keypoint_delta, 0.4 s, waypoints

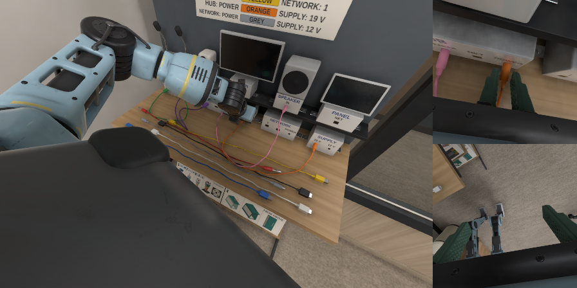R 416 204 -46, 0 100 0, 71 0 -70, 110. L 105 468 523, 29 82 49, 86 -1 -50, 19. Base. Head 44 50. Camera 510, 0 77 64, 100 0 0

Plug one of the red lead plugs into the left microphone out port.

R500500500 L410408493461499530452498506 B500500500 E499500
